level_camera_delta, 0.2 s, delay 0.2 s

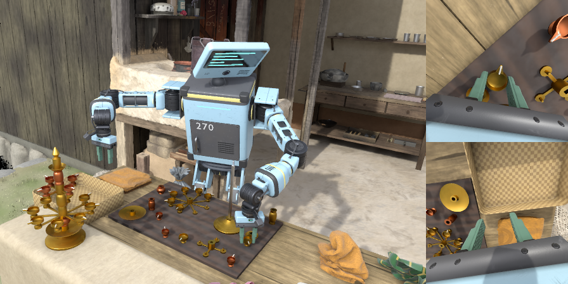R -477 664 1512, 0 100 0, -89 0 45, 50. L 179 849 1190, 0 100 0, -100 1 -8, 37. Base. Camera 900, 2 34 94, 100 -5 0

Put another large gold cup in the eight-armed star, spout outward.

R500500500 L536454559500480500463 B500500500
